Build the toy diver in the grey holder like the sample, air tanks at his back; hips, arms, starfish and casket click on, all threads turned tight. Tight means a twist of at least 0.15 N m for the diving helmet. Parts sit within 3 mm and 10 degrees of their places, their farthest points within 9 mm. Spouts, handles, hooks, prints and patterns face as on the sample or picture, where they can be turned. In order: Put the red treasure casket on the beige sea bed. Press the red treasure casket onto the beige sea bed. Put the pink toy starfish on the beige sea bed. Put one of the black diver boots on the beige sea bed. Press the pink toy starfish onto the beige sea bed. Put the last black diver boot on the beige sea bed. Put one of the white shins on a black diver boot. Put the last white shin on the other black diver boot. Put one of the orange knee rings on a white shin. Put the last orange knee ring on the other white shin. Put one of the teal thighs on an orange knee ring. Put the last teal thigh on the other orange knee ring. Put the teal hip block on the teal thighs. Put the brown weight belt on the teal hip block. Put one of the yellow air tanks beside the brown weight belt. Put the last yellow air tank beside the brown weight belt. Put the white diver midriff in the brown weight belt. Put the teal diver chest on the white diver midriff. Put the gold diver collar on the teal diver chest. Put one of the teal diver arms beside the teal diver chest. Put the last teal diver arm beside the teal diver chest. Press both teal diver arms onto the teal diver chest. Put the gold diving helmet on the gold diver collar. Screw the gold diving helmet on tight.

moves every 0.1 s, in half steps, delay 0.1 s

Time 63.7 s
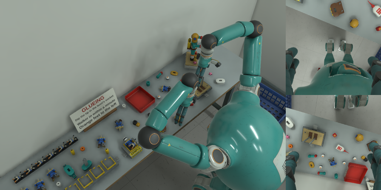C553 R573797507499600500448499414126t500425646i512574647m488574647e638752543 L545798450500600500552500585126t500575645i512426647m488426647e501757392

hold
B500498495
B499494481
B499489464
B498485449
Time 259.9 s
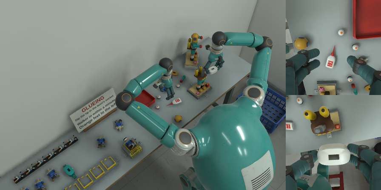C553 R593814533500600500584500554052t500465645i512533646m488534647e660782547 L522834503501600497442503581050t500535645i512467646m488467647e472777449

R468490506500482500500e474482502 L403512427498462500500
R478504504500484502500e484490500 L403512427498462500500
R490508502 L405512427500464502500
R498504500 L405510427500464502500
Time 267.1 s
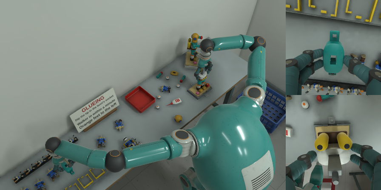C553 R582831538502600500575499566065t500459646i512540647m488540647e654785550 L394850404500600500430500429033t500525645i512475646m488475647e464787381

Rt500474501i500526501m500530500
Rt500478498i500526498m500526498
Rt500484497
hold
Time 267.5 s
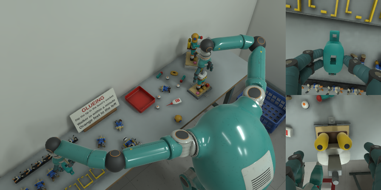C553 R582831538502600500575499566121t500431647i512569648m488571648e654785550 L394850404500600500430500429033t500525645i512475646m488475647e464787381

hold
hold
R512502500500498500500 L510500508500502500500
R528502502500494500500 L524502518500506500500
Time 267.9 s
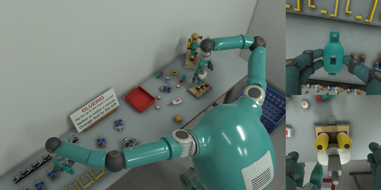C553 R583832538502600500575498566126t500425646i512574647m488574647e655785550 L394850405500600500429500429033t500525645i512475646m488475647e465786380

R552504505500486500500 L546498533500512500500
R572506509498480500500 L567494549500516500500
R582506519498476500500 L583488561500518500500
R580508529498474502500t500505500i500496500m500496500 L593484569502522500500e520494468
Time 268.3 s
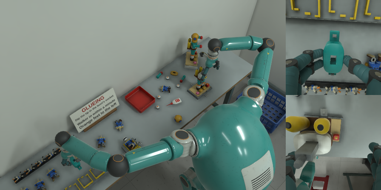C553 R595832540501600500567499574126t500424646i512574647m488574647e665785547 L405849413500600500423500436033t500525645i512475646m488475647e468784375

R569508543498474502500t500512500i500488500m500488500 L595482571502524498500
R553506555500474500500 L595478571500522498500
R533506560500478500500t500510499i500490499m500490499 L595476571500522498500
R519510556500484500500t500507499i500490499m500491499 L595476571500524498500
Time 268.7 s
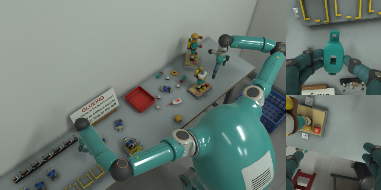C553 R609834552500600500550500587108t500436646i512562647m488562647e681785538 L429844431499600500412500452033t500525645i512475646m488475647e472782369

R513516552500484500500t500506500i500489500m500490500e500502500 L595474571500524498500
R511520546500484500500t500506500i500488500m500489500e500500500 L595474573500522498500
R506522532500486500500t500506500i500488499m500488500 L595474573500522498500
R502522518500490500500t500507500i500488495m500489497 L595474571500522498500
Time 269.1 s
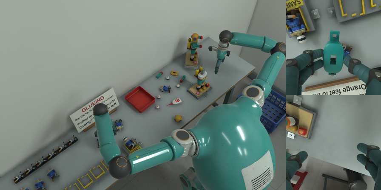C553 R611838562500600500539500592088t500444646i512548646m488549647e682786538 L450838447499600500405500469033t500525645i512475646m488475647e469782374

R500514506t500508500i500488490m500489492 L595474569500522498500
R500504500t500509500i500487485m500488486 L595474571502524500500
Rt500509497i500490488m500488486 L595474571500524500500
Rt500509493i500497493m500496493 L595474571500522498500e477492588
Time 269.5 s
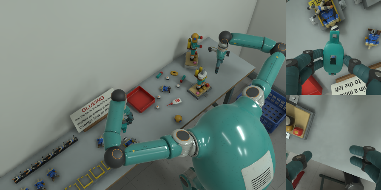C553 R611840562500600500537500593062t500454645i512532633m488534635e682787538 L471833462499600500401499486033t500525645i512475646m488475647e463783389

Rt500509490i500498498m500496496 L595474571500522498500
Rt500512487 L593472569500522500500
Rt500509496i500497500m500499499 L593474571500522498500
Rt500499501i500499500m500499500 L595474571500522498500
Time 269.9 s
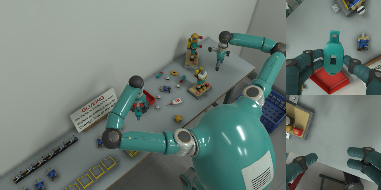C553 R611840562500600500538500593048t500466634i512531631m488530631e682786538 L489828476499600500400499501033t500525645i512475646m488475647e460781405

Rt500499499 L595474571500522500500
Rt500501495 L595474571502524500500e530476612
Rt500503495m500499499 L595474571502524500500
Rt500502499i500498499m500498499 L595474569500522500500
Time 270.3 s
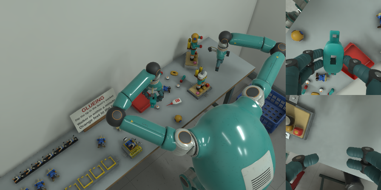C553 R611840562500600500538500593045t500467631i512530631m488530631e682786538 L513821494499600500402499520033t500525645i512475646m488475647e466776437

Rt500501499i500501500m500500499 L593476569500522498500
Rt500501500i500499500m500499500 L593474571502522498500
Rt500503498i500497499m500497499 L595474571502522500500
Rt500505498i500495498m500495498 L595474571500522500500
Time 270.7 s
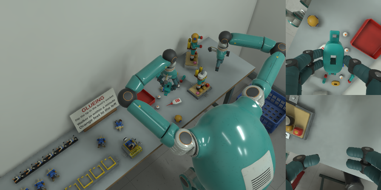C553 R611840562500600500538500593043t500469630i512529630m488528630e682786538 L534815510500600500407500537033t500525645i512475646m488475647e481773460

Rt500500499i500501500m500501500 L595474571500524500500
Rm500503501 L593474569502524500500
L591476567502522500500
L587476563502520500500
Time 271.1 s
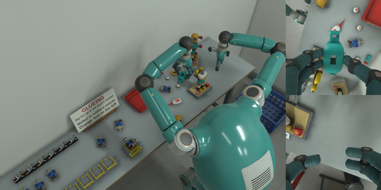C553 R611840562500600500538500593043t500469629i512529630m488529630e682786538 L554810525500600500415500553033t500525645i512475646m488475647e502770476

L573480553502516500500
L559484545502514498500
L551488541502514498500
L551490539502512500500
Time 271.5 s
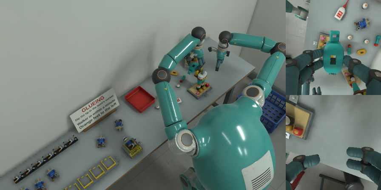C553 R611840562500600500538500593044t500469629i512529630m488530630e682786538 L569806536500600500422500562033t500525645i512475646m488475647e521769482

L553492537502512500500
L553494537502514500500
L551502539502516500500
L547510535502516500500
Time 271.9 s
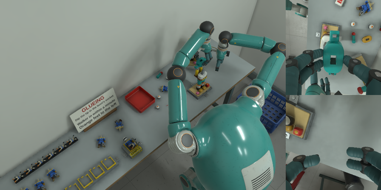C553 R611840562500600500538500593044t500469629i512529630m488530630e682786538 L580805544500600500429500571033t500525645i512475646m488475647e542770485

L532518524500512500500
L516520514500508500500
L504512508502504500500
L500504502
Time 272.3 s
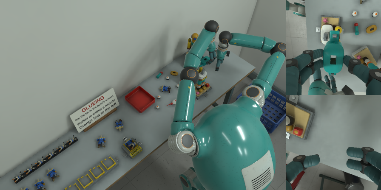C553 R611840562500600500538500593044t500469629i512529630m488530630e682786538 L585809548500600500434500575033t500525645i512475646m488475647e552773485

hold
hold
L498500492
L494502480
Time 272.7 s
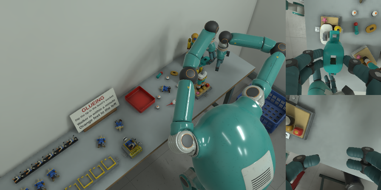C553 R611840562500600500538500593044t500469629i512529630m488530630e682786538 L585809548500600500434500575033t500525645i512475646m488475647e551773485

L490502468498498498500
L489502462
L492504468
L496504478
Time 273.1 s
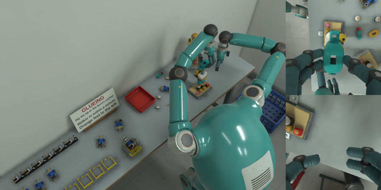C553 R611840562500600500538500593044t500469629i512529630m488530630e682786538 L583810541501600500434500575033t500525645i512475646m488475647e538771485

L498508490
L500514498
L500518500
L500518500
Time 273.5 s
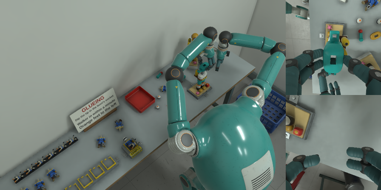C553 R611840562500600500538500593044t500469629i512529630m488530630e682786538 L583813539501600500434501575033t500525645i512475646m488475647e533772486

L498516500
L498512500
L500506500
hold
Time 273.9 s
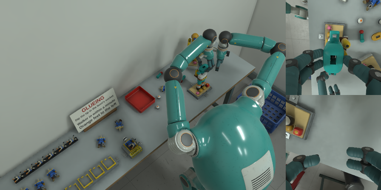C553 R611840562500600500538500593044t500469629i512529630m488530630e682786538 L583815539501600500434501575033t500525645i512475646m488475647e532773486

hold
L500510500
L500520500
L500528500
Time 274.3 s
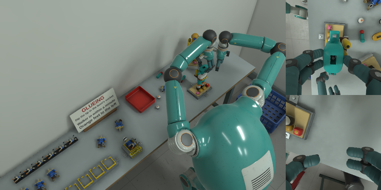C553 R611840562500600500538500593044t500469629i512529630m488530630e682786538 L583817539501600500434501575033t500525645i512475646m488475647e532774486

L500532500
L500526500
L500516500t500492498i500506499m500507498
L500508500t500497499i500502499m500502499
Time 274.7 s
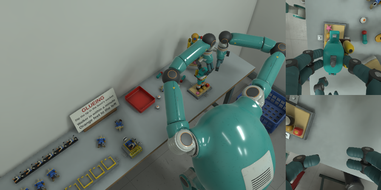C553 R611840562500600500538500593044t500469629i512529630m488530630e682786538 L583823539501600500434501575033t500525645i512475646m488475647e530777487

Lt500501500i500499500m500499500
Lt500502500i500498500m500498500
Lt500503500i500497500m500497500
Lt500504500i500496500m500496500
Li500497500
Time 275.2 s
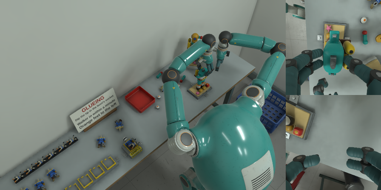C553 R611840562500600500538500593044t500469629i512529630m488530630e682786538 L583823539501600500434501575039t500529646i512472647m488472647e530778487

hold
hold
hold
R498488500 L498490500
R496470502 L494480498
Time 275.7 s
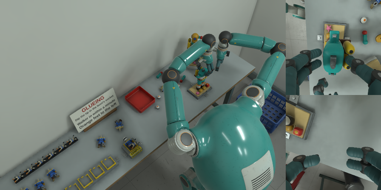C553 R611839562500600500538500593044t500469629i512529630m488530630e681786538 L583823539501600500434501575043t500531646i512470647m488470647e530777487

R482446504 L478472490
R464430507 L460472481
R438432511 L446482475
R414444513 L442498473
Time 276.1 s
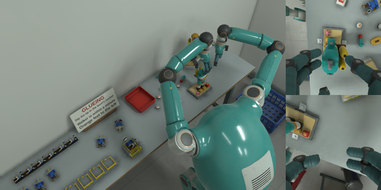C553 R606827564500600500538500593044t500469629i512529630m488530630e677785541 L576818536501600500434500575043t500531646i512470647m488470647e525775486

R400464517 L440510473
R394478520502498500500e394494534 L440514471500500502500
R388488520e392482522 L440518471
R384494520500500500500e386478512 L440520471e438506475
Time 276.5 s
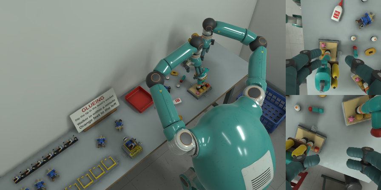C553 R580820568500600500537500593044t500469629i512529630m488530630e649783551 L561820529500600501434500575043t500531646i512470647m488470647e506776480

R382502522e382488506 L440522473e440506471
R382514522 L442520475
R392540520 L458516481
R406566517 L474510486
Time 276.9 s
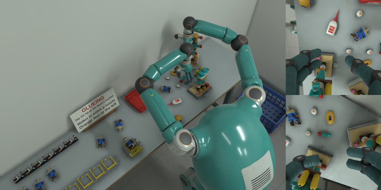C553 R557821572500600499537500593044t500469629i512529630m488530630e629782551 L550824523500600500434500575043t500531646i512470647m488470647e496777475

R434594513 L490504494
R460610509
R482608506
R496594502
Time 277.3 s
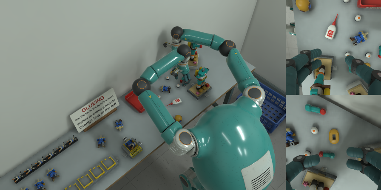C553 R544845575500600500537500593044t500469629i512529630m488530630e614794551 L548825522500600500434500575043t500531646i512470647m488470647e493778473

R500568500
R500540500
R500518500
hold
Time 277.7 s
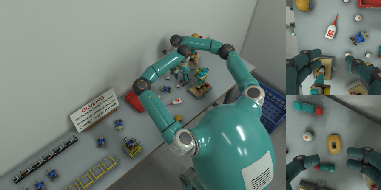C553 R544855575500600500537500593044t500469629i512529630m488530630e615798552 L548825522500600500434500575043t500531646i512470647m488470647e493778473

hold
hold
R502508500
R502518500500498500500
R502534502
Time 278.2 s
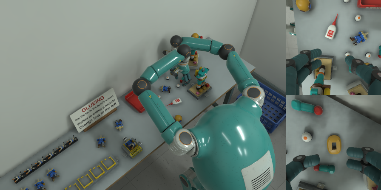C553 R544857575500600500536500593044t500469629i512529630m488530630e615800552 L548825522500600500434500575043t500531646i512470647m488470647e493778473

R502546502
R502548502
R500542500
R498532500
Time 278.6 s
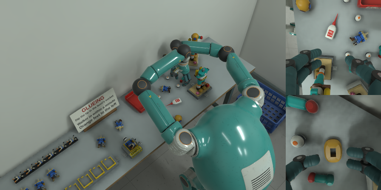C553 R545867575500600500536500593044t500469629i512529630m488530630e615805552 L548825522500600500434500575043t500531646i512470647m488470647e493778473

R500520500
R500510500
R500502500
hold
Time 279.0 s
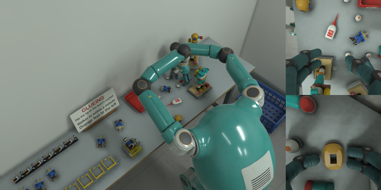C553 R544870575500600500536500593044t500469629i512529630m488530630e615806552 L548825522500600500434500575043t500531646i512470647m488470647e493778473

Rt500506500i500496500m500496500
Rt500507500i500495500m500495500
hold
Ri500495500m500495500
Rt500502500i500495500m500495500
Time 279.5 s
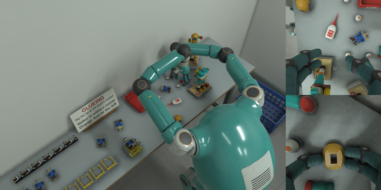C553 R544869575500600500536500593032t500475629i512524630m488524630e615806552 L548825522500600500434500575043t500531646i512470647m488470647e493778473

Rt500497500i500495500m500495500
Rt500498500i500499500m500499500
Rt500501499i500499499m500499499
R500500500
R500490500t500505499i500497499m500497499
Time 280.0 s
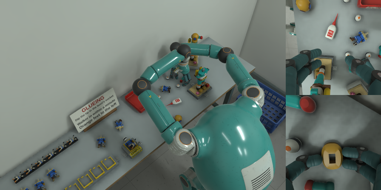C553 R544869575500600500536500593032t500473629i512522631m488522631e615806552 L548825522500600500434500575043t500531646i512470647m488470647e493778473

R500478500t500504499
R500460500
R500446500t500504499i500496499m500496499
R500450500t500505498
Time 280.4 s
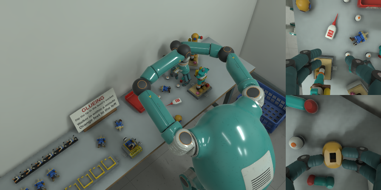C553 R545863575500600500536500593029t500475629i512522630m488522630e615802552 L548825522500600500434500575043t500531646i512470647m488470647e493778473

R500466500i500495499m500495499
R500482500t500507497i500495498m500495498
hold
Rt500508497i500494498m500494498
